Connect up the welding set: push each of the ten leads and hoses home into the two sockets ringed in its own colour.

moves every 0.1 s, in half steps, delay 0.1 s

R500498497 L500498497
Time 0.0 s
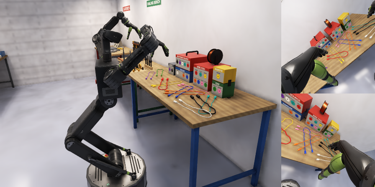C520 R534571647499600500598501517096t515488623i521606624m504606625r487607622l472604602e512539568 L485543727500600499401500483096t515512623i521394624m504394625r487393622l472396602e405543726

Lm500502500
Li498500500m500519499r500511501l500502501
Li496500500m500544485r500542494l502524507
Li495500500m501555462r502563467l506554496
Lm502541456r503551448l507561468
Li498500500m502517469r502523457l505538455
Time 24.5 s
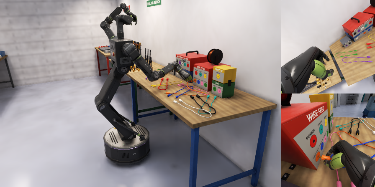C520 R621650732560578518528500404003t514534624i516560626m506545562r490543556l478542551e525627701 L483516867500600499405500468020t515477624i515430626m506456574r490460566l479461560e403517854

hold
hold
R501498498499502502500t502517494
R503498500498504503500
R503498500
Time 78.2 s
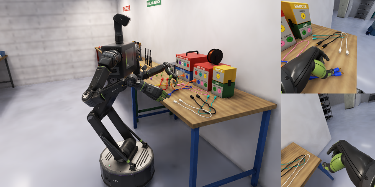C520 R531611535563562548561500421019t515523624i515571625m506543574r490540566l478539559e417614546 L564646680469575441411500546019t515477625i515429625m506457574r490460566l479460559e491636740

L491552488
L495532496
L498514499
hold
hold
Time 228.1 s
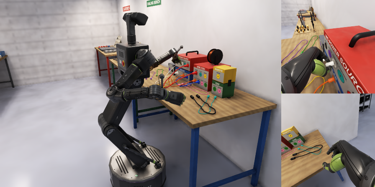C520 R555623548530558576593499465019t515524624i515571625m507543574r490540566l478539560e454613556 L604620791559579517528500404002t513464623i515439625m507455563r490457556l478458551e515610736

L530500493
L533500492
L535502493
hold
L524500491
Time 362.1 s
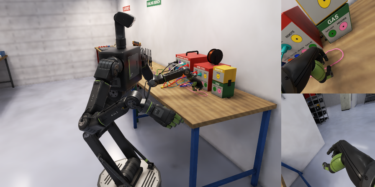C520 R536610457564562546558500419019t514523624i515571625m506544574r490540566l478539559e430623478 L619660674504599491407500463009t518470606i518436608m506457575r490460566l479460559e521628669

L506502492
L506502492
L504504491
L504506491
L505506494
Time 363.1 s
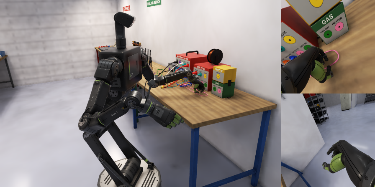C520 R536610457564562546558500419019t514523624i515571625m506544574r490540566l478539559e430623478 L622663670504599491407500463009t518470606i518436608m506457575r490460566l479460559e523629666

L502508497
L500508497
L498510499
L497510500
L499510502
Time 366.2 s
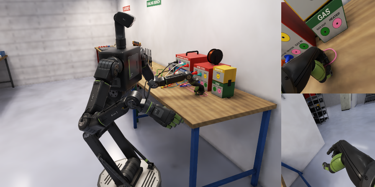C520 R536610457564562546559500419019t514523624i515571625m506544574r490540566l478539559e430623478 L623668669504599491407500463000t518467606i520447607m506457574r490460566l479460559e523629664

L498502499t500492497i500504497m500500497r500500497l500500497
Li501505497m500500497l501500497
Lt500494498m500500497r500500497
Lm500500497r500500497l501499498
Li501505498m500500497l500500498
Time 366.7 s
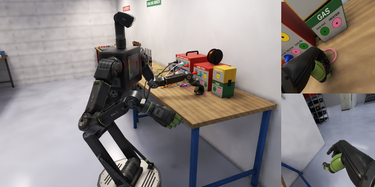C520 R536610457564562546559500419019t514523624i515571625m506544574r490540566l478539559e430623478 L623669669504599491407500463000t518463605i520448607m506457571r490460562l479460556e523629664

Lm500500497r500500497l500500498
Lm500500497l500500498
L500498500t501491496i501509496m500500497r500499497l500499498
L500492500t501490495i501509495m500500497l500499498
L500484500i502510495l500499498
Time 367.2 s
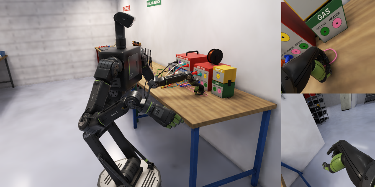C520 R536610457564562546558500419019t514523624i515571625m506544574r490540566l478539559e430623478 L623668669504599490407500463000t518463606i519448607m506457566r490459558l479459553e523629664

L500476500t501489494i502510494m500499498r500499499
L497472500l500499499
L497468500t501488494m500499499r499499499
L497474500m500499499r499499499
L500486500
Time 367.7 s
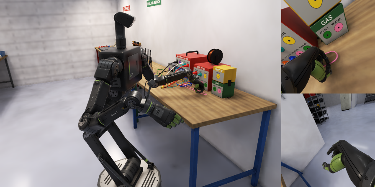C520 R536610457564562546558500419019t514523624i515571625m506544574r490540566l478539559e430623478 L623662669504599491407500463000t518463606i519448608m506456563r490458557l478458551e524629665

Li502511493r500499499
hold
hold
hold
L500494493
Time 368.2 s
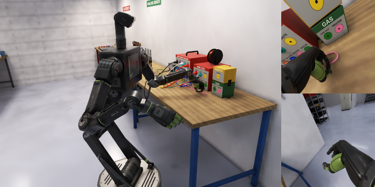C520 R536610457564562546558500419019t514523624i515571625m506544574r490540566l478539559e430623478 L623661669504599490407500463000t518463606i519448608m506455563r490457556l478458551e524628666

L503490480498500499500
L507484460
L512478447497500498500
L514476433496500499500
L512476427496498499500
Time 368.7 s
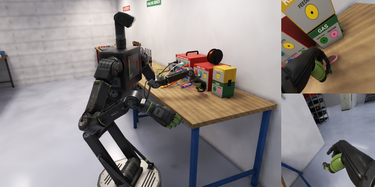C520 R536610457564562546558500419019t514523624i515571625m506544574r490540566l478539559e430623478 L625658660505599489407500463000t518463606i519448608m506455563r490457556l478458551e526629662

L509478424
L503482425497500498500
L497484423
L493488422
L491488421
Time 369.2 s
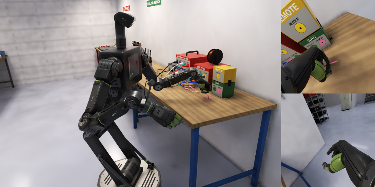C520 R536611457564562546558500419019t514523624i515571625m506544574r490540566l478539559e430623478 L627653639506599486407500463000t518462606i519448608m506455563r490457556l478458551e530631652

L487492423
L487494423
L487496423497500500500
L484498424
L483498425
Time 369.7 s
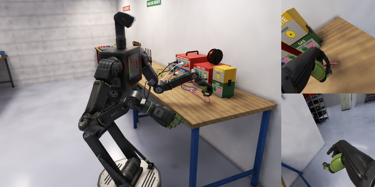C520 R536611457564562546558500419019t514523624i515571625m506544574r490540566l478539559e429623478 L624652617506599485407500462000t518462606i519448608m506455563r490457556l478458551e532633641

L480502426
L479504425e497504463
L479506425e504498481
L477510426503500500500e512494494
L475512429e512494491
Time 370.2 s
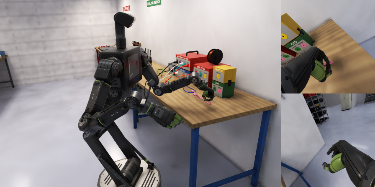C520 R536611457564562546558500419019t514523624i515571625m506544574r490540566l478539559e429623478 L619653596506599486407500462000t518463607i519448608m506455563r490457556l478458551e532634631

L475514429e511494486
L475516429e515490486
L476522435502502501500e517488490
L480528453t501488493e511492488
L484528468502500501500e507496490
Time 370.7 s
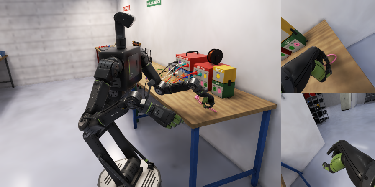C520 R536611457564562546558500419019t514523624i515571625m506544574r490540566l478539559e429622478 L613659577505599488407501463000t518463607i519448608m506455563r490457556l478458551e535632628

L487522480502500501500e506496495
L493512490e508496499
Le507496500
hold
L499498502
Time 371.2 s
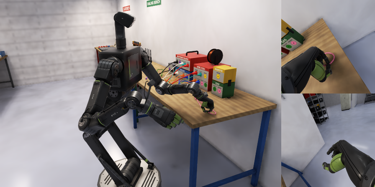C520 R536611457564562546558500419019t514523624i515571625m506544574r490540566l478539559e429623478 L610663573505599489407500463000t518463607i519448608m506455563r490457556l478458551e537631628

hold
L499498502
hold
hold
L499496504
hold
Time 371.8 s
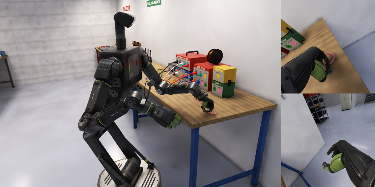C520 R536611457564562546558500419019t514523624i515571625m506544574r490540566l478539559e429622478 L610663573505599489407500463000t518463607i519448608m506455563r490457556l478458551e537631628

hold
hold
Lt501490494i502509494m500500501r500500501
Lt500499498i500498498m500500502r500501504l501502503
Lt499509501i498486500m500501506r500502508l501502506
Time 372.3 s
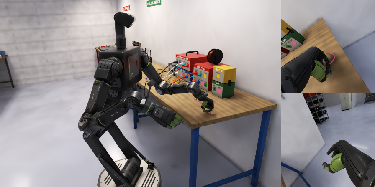C520 R536611457564562546558500419019t514523624i515571625m506544574r490540566l478539559e429622478 L610663573505599489407500463000t518463607i519448608m506455563r490457556l478458551e537631628

Lt499513501i498483500m500501510r500501506l501502507
Lt499513502i498485501m500501508
Li499493500m500500506r500500502l500501503
Lt500502499i500498500r500500502
Lm500500501
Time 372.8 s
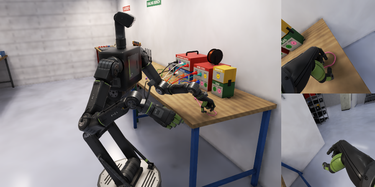C520 R536611457564562546558500419019t514523624i515571625m506544574r490540566l478539559e429622478 L610663573505599489407500463018t517476608i517430608m506456574r490459564l479461559e537631628

L499492502r500501501
L499482502r500501501
L500460503
L500436503
L499418502
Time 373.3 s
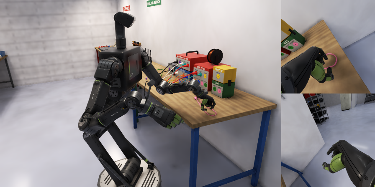C520 R536611457564562546558500419019t514523624i515571625m506544574r490540566l478539559e429622478 L611657573505599489407500463018t517476606i517430608m506456574r490460566l478461560e538630628

L499410502
L499414502
L499426502
L499446502e524478491
L499464502e518484496
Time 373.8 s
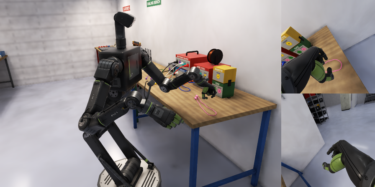C520 R536611457564562546558500419019t514523624i515571625m506544574r490540566l478539559e429622478 L611636573505599489407500463018t517476606i517430608m506456574r490460566l478461560e544625624

L499482504
L498492503
hold
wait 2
Lt500500501i499499502
Lt501506508i498492510
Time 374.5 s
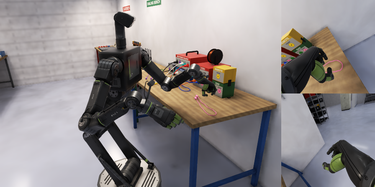C520 R536611457564562546559500419019t514523624i515571625m506544574r490540566l478539559e429623478 L610632573505599489407500463018t517476606i517430608m506456574r490460566l478461560e546623624

Lt501518516i498479516
Lt500529516i499472513
Lt500528508i500478505
Lt498519500i501486499
Lt498509498
